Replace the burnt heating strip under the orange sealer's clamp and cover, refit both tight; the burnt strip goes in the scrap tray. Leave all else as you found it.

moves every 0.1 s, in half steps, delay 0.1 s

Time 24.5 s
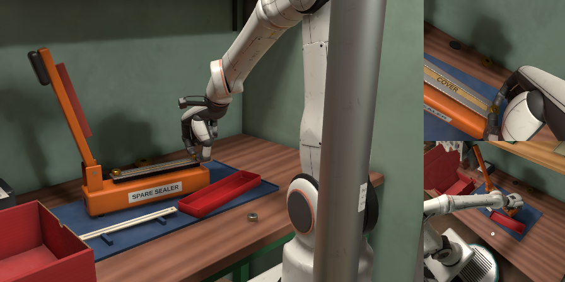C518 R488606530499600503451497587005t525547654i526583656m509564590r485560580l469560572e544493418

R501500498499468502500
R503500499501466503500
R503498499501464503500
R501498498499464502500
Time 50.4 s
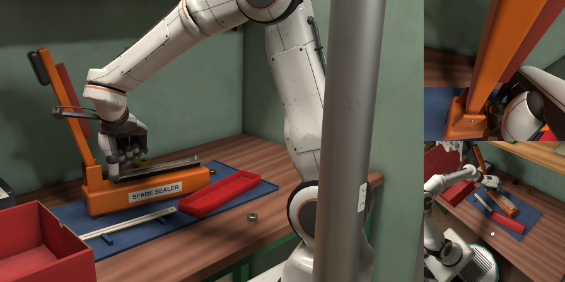C518 R439606502500600503496497600012t524542654i525591656m509561605r486557593l470556585e525496420

hold
Rt500505500i500495500
hold
Rt500501500i500495500
Rt500498500i500495500
Rt501502499i501497499
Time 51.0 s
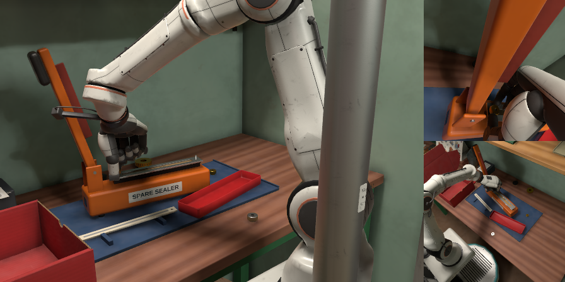C518 R439605502500600503496497600008t524544655i525586657m509561605r486557593l470556585e525496420

Rt501509496i501492496m500500496r499501497l500500497
Rt502516494i503488493m500499495r500500496l501500496
Rt502516494i503487493m500500495r500500496
Rt502516494i503486493m500500495r500500496l501501496
R502496501m500500496r500500496
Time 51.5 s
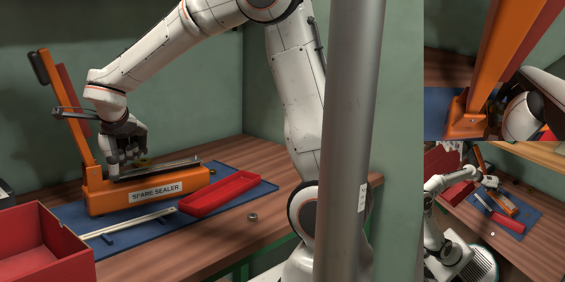C518 R439606501500600503496497600005t524547654i527584656m509561599r486557589l470556581e525496420

R502496501500492500500m500500496r500501496l501501497
R502496501500476500500m500500496r500501496l500501497
R501496503500464500500m500500496r499501496l500501497
R501496503499462502500m500501496r499501496l500501497
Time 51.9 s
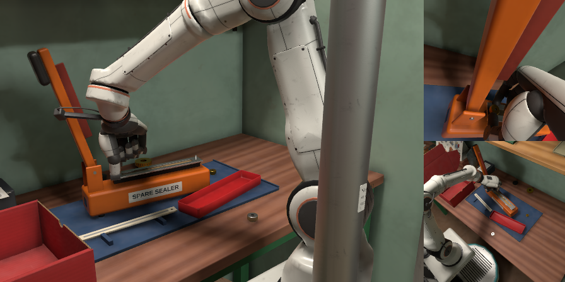C518 R439606502500600503484497599004t524547654i527584656m509561594r486558584l470558576e528495419

R502496501499462502500
R502498501501462503500m500502498r500502498l500501498
R502498501499462502500
R502498501499462502500
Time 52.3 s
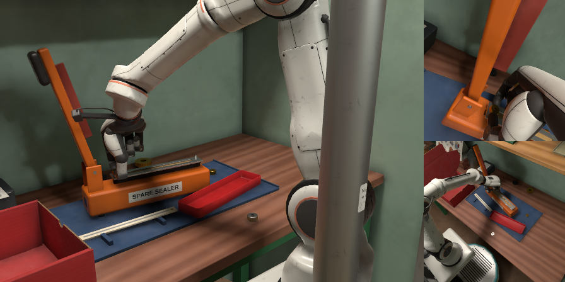C518 R439606502499600503456497590005t524547654i527584656m509563590r486559580l469559573e532494419

R502498501499464502500m500501499r499502499
R502498501500470500500
R502498501500472500500
R502498501499482502500
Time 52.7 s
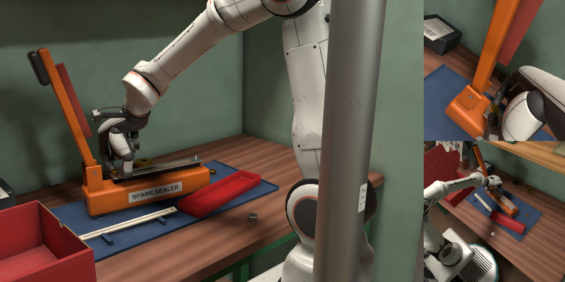C518 R439606502499600503436497577006t525547654i527584656m509564589r485561580l469559573e534494419

hold
hold
R503498499499500502500t501513494i501488494
Rt500506498i500495498
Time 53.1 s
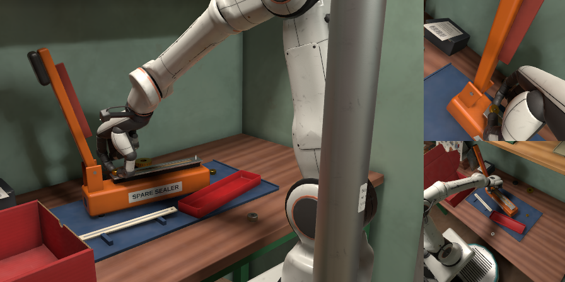C518 R438606502498600503430497571006t525547654i527584656m509564589r485561580l469559573e534494419

Rt500499500i501500500
Rt500499500i501501500
R503498499t500499500i500501500
Rt500498499i500502499
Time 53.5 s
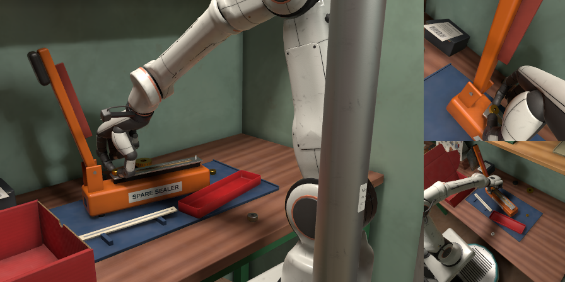C518 R438605502497600503430496571009t525545655i527586657m509564589r485561580l469559573e534494419

Rt500497499i500503499
hold
Rt499500500i499502500m500499505r500498503l501498503
Rt499501501m500498510r501496505l501497504
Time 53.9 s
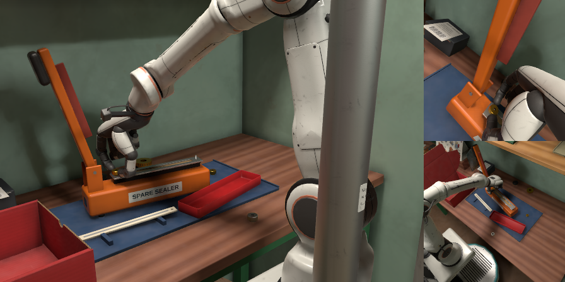C518 R439605502497600502430496571013t525542654i527589656m509564589r485561580l469559573e534494419

Ri498501501m500497511r500497509l501496505
Rm500500508r500499507l501499507
R501498498m500500506r500500504l501500506
R501498498500510500500r500500503
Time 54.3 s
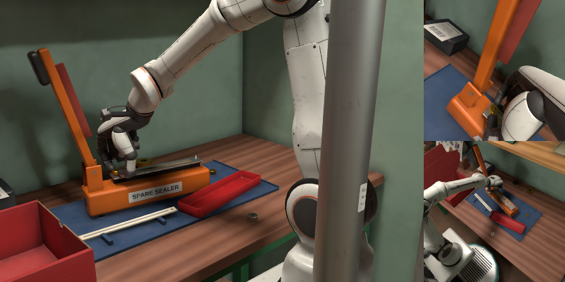C518 R438605502497600502430497571012t524543655i525590657m509562603r486557590l470556582e534494419

R501498498500522500500r500500503l500500503
R502498497500530500500m500500501r500500503
R503498499500534500500r500500502
R503498499501536498500
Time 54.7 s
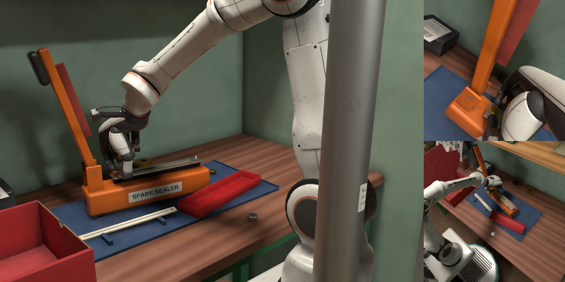C518 R439605502498600502446497584011t524543655i525590657m509562605r486557593l469556585e533494418

R503498499501538498500r500500501
R502496504503534499500
R511496517503518499500
R517498525
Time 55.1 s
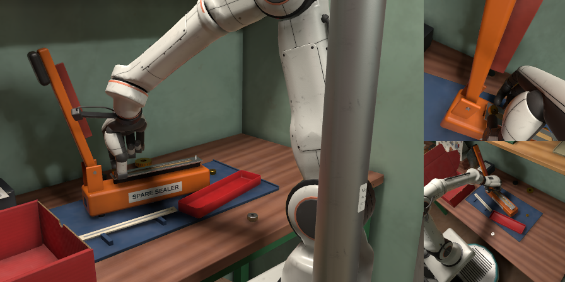C518 R439605503498600503466496594012t524542655i525590657m509562605r486557594l469556585e531495419

R516498530498500499500
hold
R495500482500500500500t501503499
R489498455t501503499
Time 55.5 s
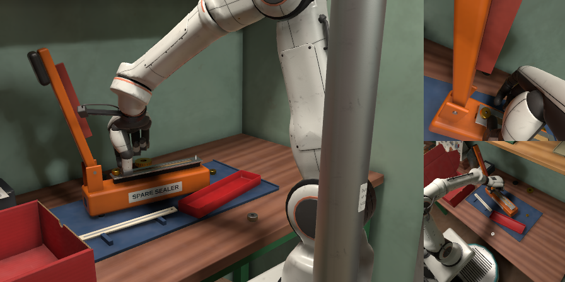C518 R441605507499600503467497594013t523541655i525590657m509562605r486557594l469556585e531495420

R487498458t502503499
R489500473t501501500
R489500481t500499500
R488500478
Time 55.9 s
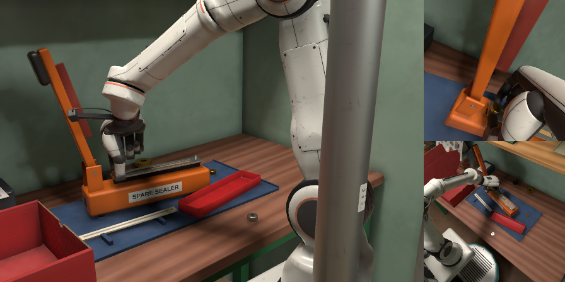C518 R438605499499600504467496594012t525544654i524593657m509562605r486557594l469556585e531494418

R492500476
R493500488i501495498
R483500532
R479498561
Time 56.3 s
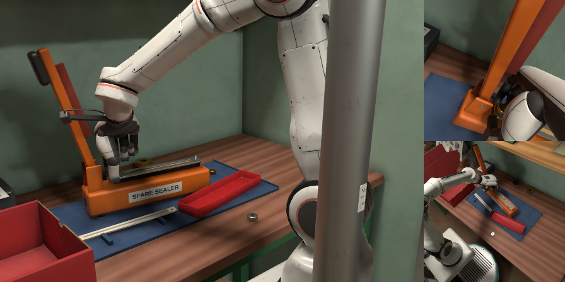C518 R435605497499600503467496594012t524542654i525591657m509562605r486557594l469556585e530495417

R496498538i499500500
R518498502
R532496492i500501500
R536498500i500501500
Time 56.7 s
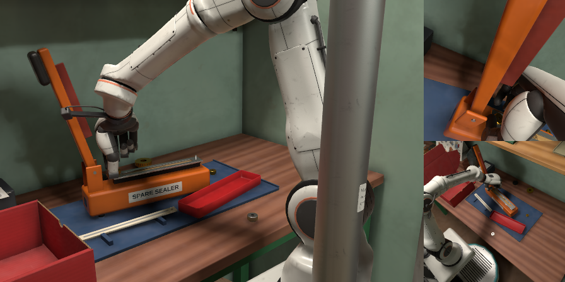C518 R435605503499600503467497594012t526542655i525590656m509562605r486557594l469556585e527496421

R534500513t497502499
R527498520t497503499
R517498525t498505499
R514498514
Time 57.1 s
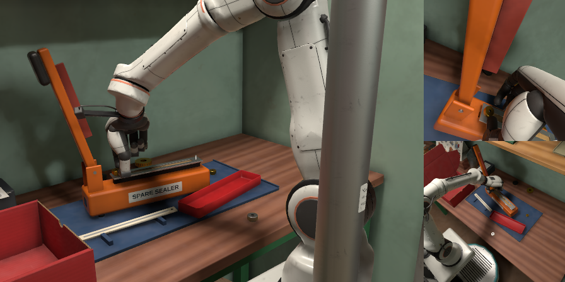C518 R441605506499600503467497594014t523541655i525591656m509562605r486557594l469556585e531495420

R521500468t501505499
R522498438t501502500
R505498460t501499500
R486500496
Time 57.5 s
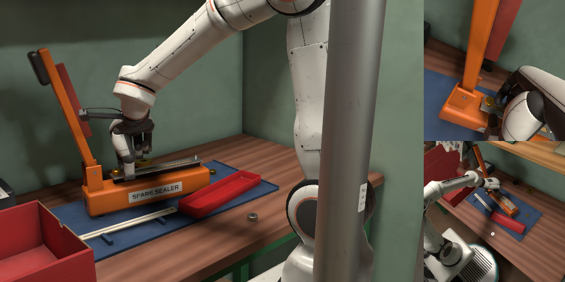C518 R444605499498600504467496594011t524545654i524592657m509562605r486557594l469556585e535494416

R477500506
R475500498i500498500
R476498489
R479500481
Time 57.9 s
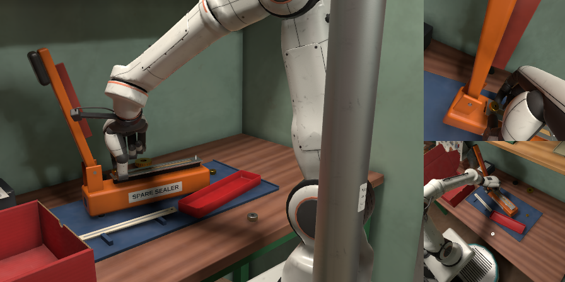C518 R439605500499600503467497594013t524543654i524593657m509562605r486557594l469556585e531494418

R487500477i501495499
R489500488
R481500528i501494498
R480498556
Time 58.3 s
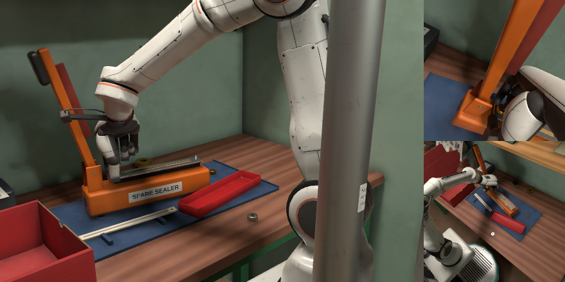C518 R435605498499600503467497594011t524543654i525590657m509562605r486557594l469556585e530495417

R496498536i500501500
R518498502
R532498492
R536498500
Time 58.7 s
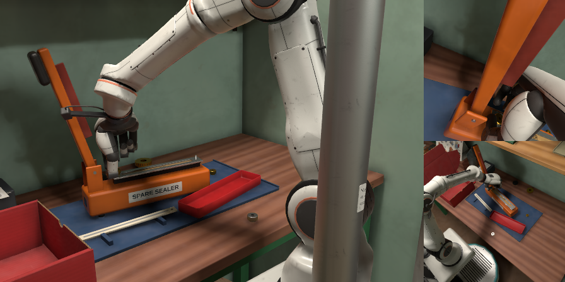C518 R436605503499600503467497594012t527542655i525590656m509562605r486557594l469556585e528495420

R533498512t497501500
R529498522t496503500
R518498527
R509498518t499505499
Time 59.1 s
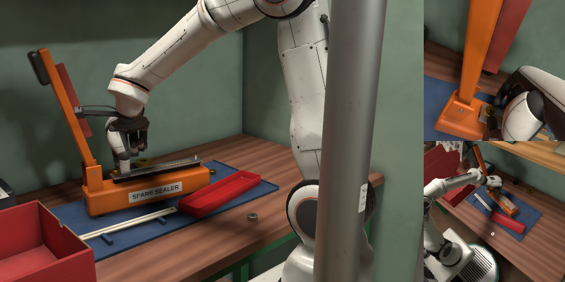C518 R441605506499600503467497594014t523541655i525590656m509562605r486557594l469556585e531495419

R496500481
R490500453t501502499
R490498457t503501500
R495498478t502500500
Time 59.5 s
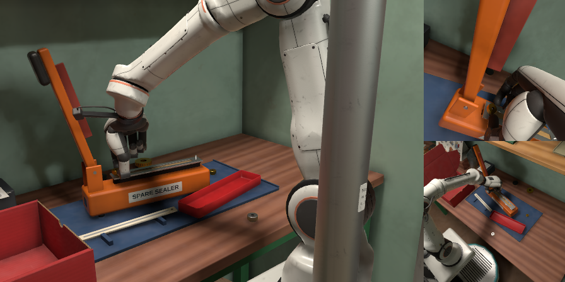C518 R440605501499600503467496594010t523544654i525591657m509562605r486557594l469556585e532494418

R497498491t501499500
R496500492t501498500i500498499
hold
Rt500499500i500497499
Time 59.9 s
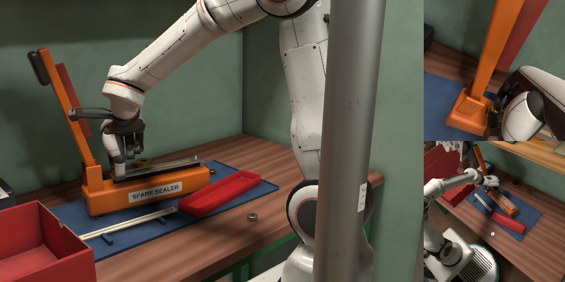C518 R438605500499600503467497594013t525543654i524593657m509562605r486557594l469556585e531494418

hold
Ri500496499
R501500496
R493500488i500495498
R491500482
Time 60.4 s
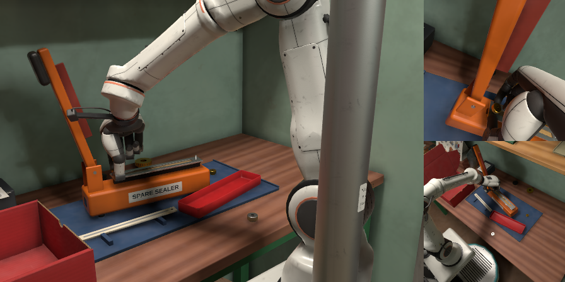C518 R438605499499600503467497594013t524542654i524593657m509562605r486557594l469556585e531495418

R494500477i501495498
R493500488i501495498
R483498532
R479496561
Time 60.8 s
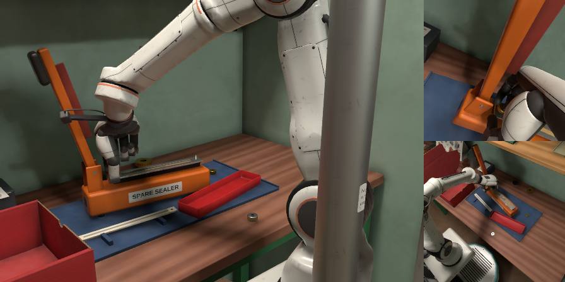C518 R435605497499600503467497594011t524542654i525588655m509562605r486557594l469556585e528495419

R496498538i499502501
R519498500
R532496492t499501500
R535498502
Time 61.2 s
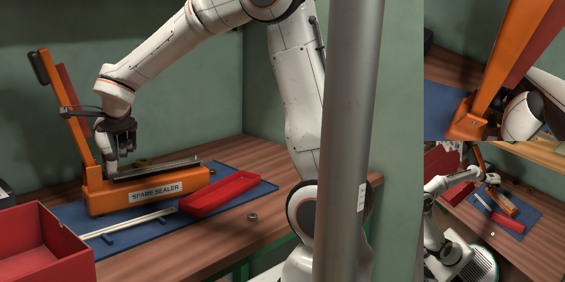C518 R435605503499600503467497594012t526542655i525589656m509562605r486557594l469556585e528495420

R533500512t497502500i500501501
R529498522
R520498528t498505499
R514498514t500506499
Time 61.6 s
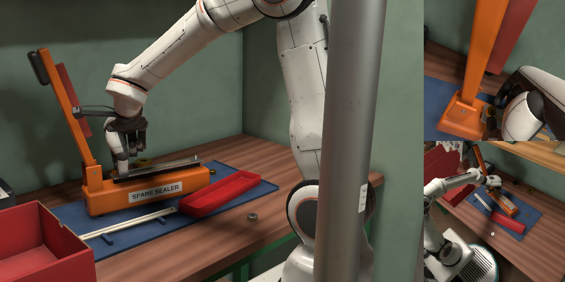C518 R441605506499600503467497594015t523540656i525590657m509562605r486557594l469556585e531495420

R519500467t501505498
R522500438
R505498460t501499500
R486498496
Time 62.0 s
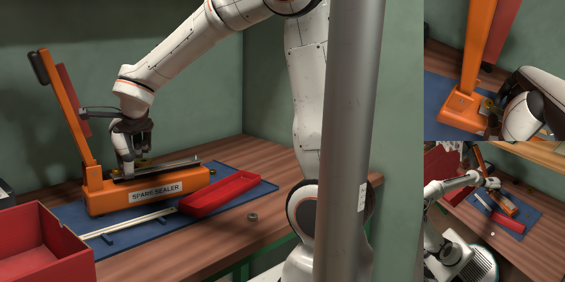C518 R444605500498600503467496594010t523545654i525590657m509562605r486557594l469556585e535494416

R475500505t501498501i500498499
R472500498
R476500489500500500500
R483500482i501497498
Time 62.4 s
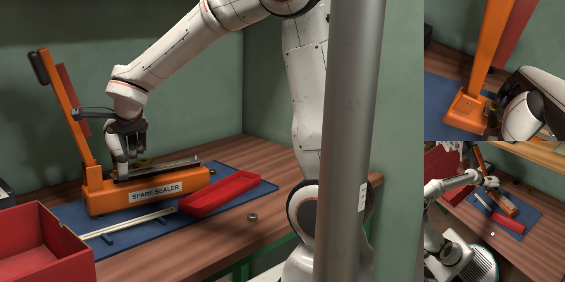C518 R440605500499600503467497594012t524543655i524593658m509562605r486557594l469556585e532494417

R488500478i501496498
R489500488i501495498
R480498530i501495498
R477496559
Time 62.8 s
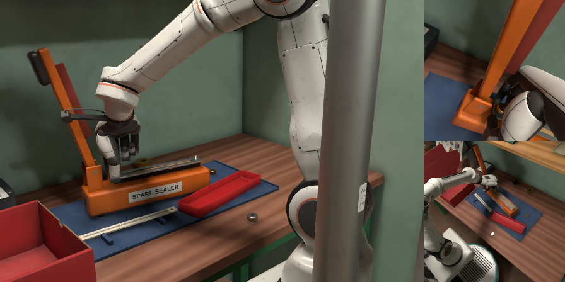C518 R435605498499600503467497594012t525543655i525590656m509562605r486557594l469556585e528495419

R496498536i500500501
R519498500i499502501
R533498490
R535498502t497500499
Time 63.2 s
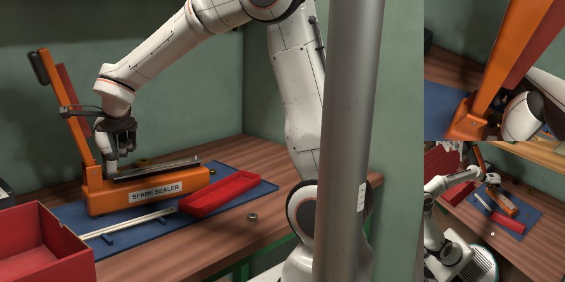C518 R435605503499600503467497594012t527542655i525590656m509562605r486557594l469556585e528495420

R533498512
R529498522t496503499
R520498528t497505499
hold
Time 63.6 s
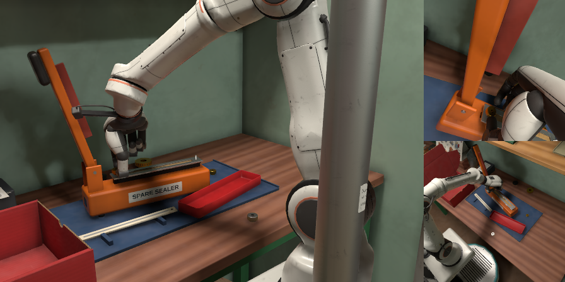C518 R441605506499600503467496594015t523540655i525590656m509562605r486557594l469556585e531495420

R496500481t501504499
R489500452
R487498455t503502499
R489498473t502500500
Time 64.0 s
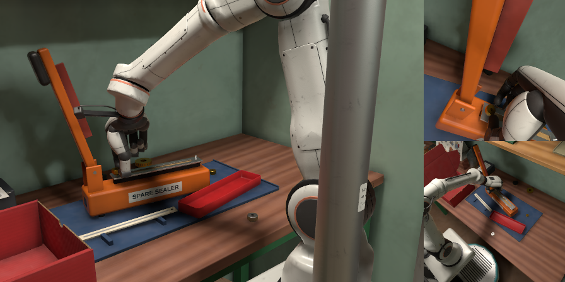C518 R440605503499600503467497594010t522544654i525591656m509562605r486557594l469556585e531495418

R488500482t501498501
R487500480
R490500475i501496499
R492498487i501495499
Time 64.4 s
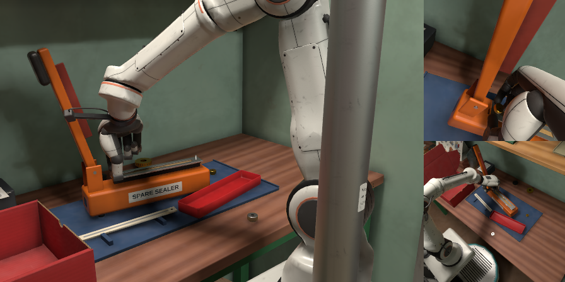C518 R437605498499600503467496594013t524543655i524594657m509562605r486557594l469556585e531495417

R482498531i501494498
R478498562i500496499
R496498538i499500500
R518498502
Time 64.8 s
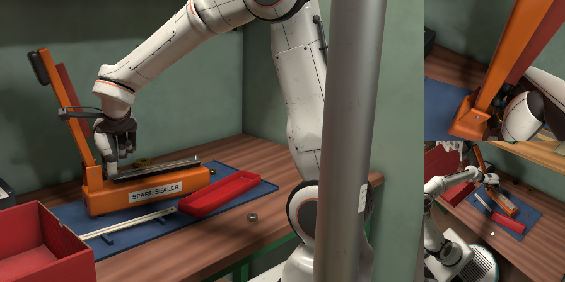C518 R433605504499600503467497594012t525542655i525589656m509562605r486557594l469556585e526496421

R532496492i500501500
R536498500i500501500
R533498512t498502499
R527498520t498503499
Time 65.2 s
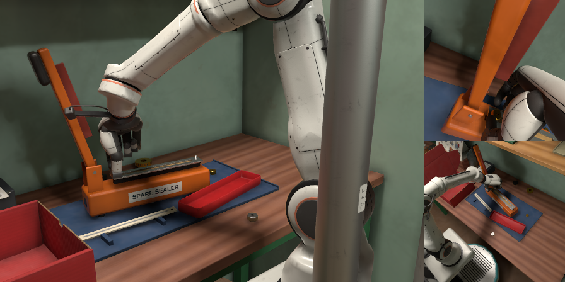C518 R438605503499600503467496594015t525540656i525590656m509562605r486557594l469556585e530495419

R518498527t499504498
Rt501505499
R494498479
R489500452
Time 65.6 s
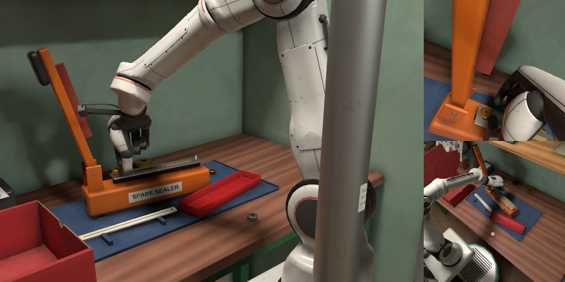C518 R441605507499600503467497594012t523543654i525590656m509562605r486557594l469556585e531495420

R490498457
R494498477t502501500
R497498491t501499500
R496500492t500498500
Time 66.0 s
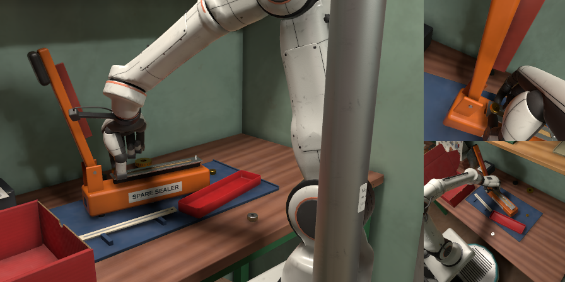C518 R439605500499600504467496594011t524545654i524592657m509562605r486557594l469556585e532494418

Ri500497499
hold
hold
R500500507t500504500i500498499
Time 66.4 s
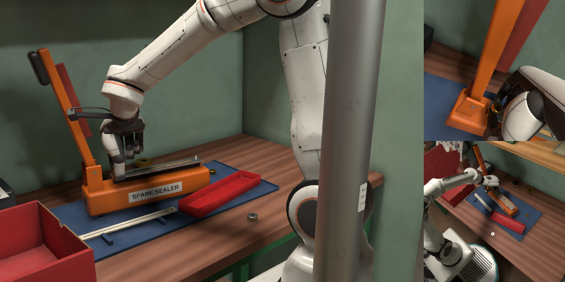C518 R439605500499600503468497595013t524543654i524593657m509562605r486557594l469556585e531494418

R501502517i500499499
R503500514t500504500
Rt500497500
Rt500500499i500497499r500500499l501500499
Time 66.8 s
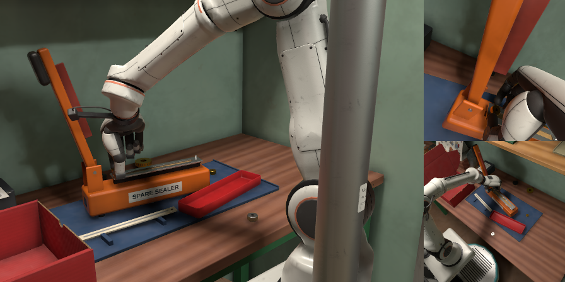C518 R438605502499600503467497594010t524545655i524592656m509562605r486557594l469556585e530495419

Rt500504498i501494498m500500496r500500496l501501496
R503496499t501508497i502492497m500499495r500500496
R503494499t501508497i501494498m500500495r500500496l501501496
R502492501t500508497i500495499m500500495r500500496l501501497
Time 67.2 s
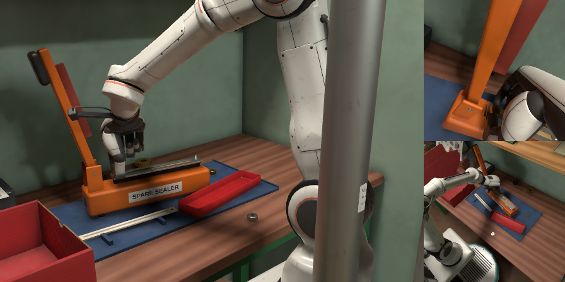C518 R438605502499600503467497594006t525546654i526586654m509561600r486557589l470557580e530495418

Rt500508497i500496499m500500496r500500496l501501497
Rt500509497i501495499m500500496r500501496l500501497
Ri501494498m500500496r500501496l500500497
Rm500500496r499501496l500501497
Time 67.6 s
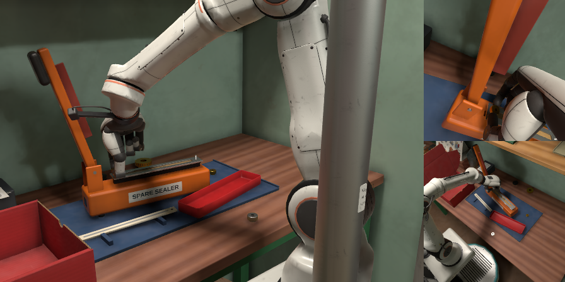C518 R438605502499600503467497594005t525547655i526585655m509561595r486558585l470558577e531495418

Rm500501496r499501496l500501497
Rl500501497
Rm500502498r500502498l500501498
R503492502m500502498
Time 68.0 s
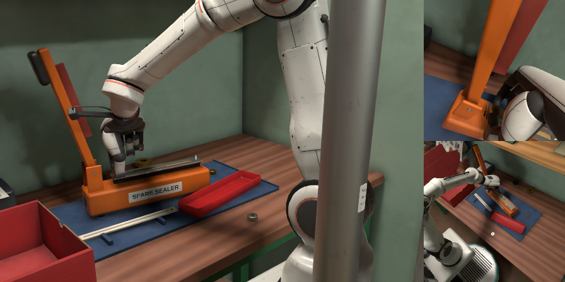C518 R438605502499600503467497594006t525546655i525585655m509563590r486559580l469559573e531495418

R502490501
R501488498r499502499
R501484498
R504476501t501510496i501493497
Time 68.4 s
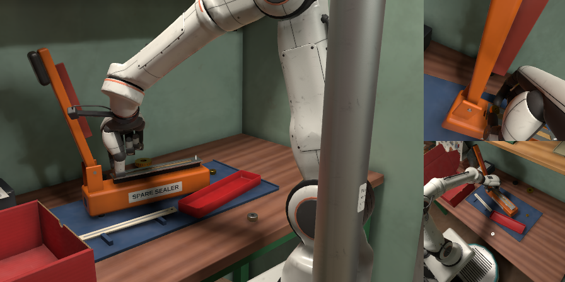C518 R438603502499600503467496594006t524547654i525585656m509564589r485561579l469560572e531495418

R512470508
R523464520
R547474541500496500500
R570490558500494500500
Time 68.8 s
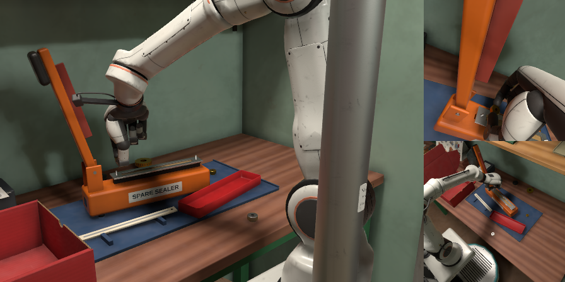C518 R442597505499600503467496594006t524547654i525585656m509564589r485561579l469560572e534494417

R581498570500494500500
R581500573500494500500
R581498570500494500500
R584498572500496500500
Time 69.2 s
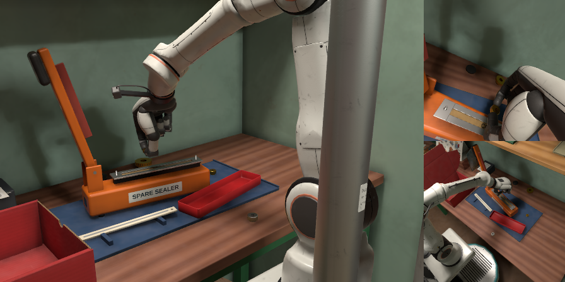C518 R461597522498600502461497592006t524547654i525585656m509564589r485561579l469560572e539493418

R582498571501496498500
R582500571501494498500
R582500571503494499500
R582504571503494499500
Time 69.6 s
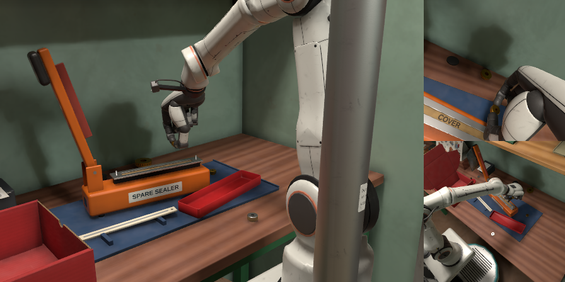C518 R478597538498600502457497590006t524547654i525585656m509564589r485561579l469560572e540494423

R582510571503492499500
R582520568500492500500
R575532564500494500500
R572546562503494499500
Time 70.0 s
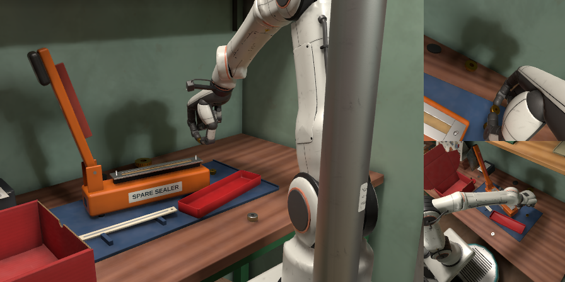C518 R494600551498600502453497588006t524547654i525585656m509564589r485561579l469560572e541496431

R558564550
R545576537
R529578522
R515570510
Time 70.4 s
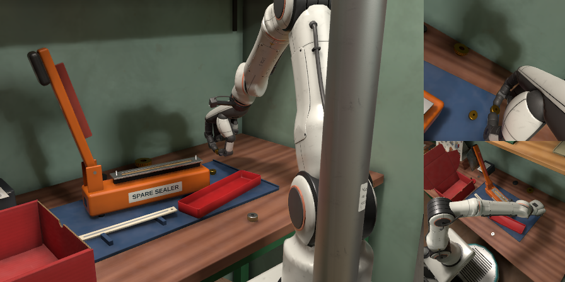C518 R505615562498600502451497587006t524547654i525585656m509564589r485561579l469560572e542501444

R504558501
R501542496
R498522496
hold
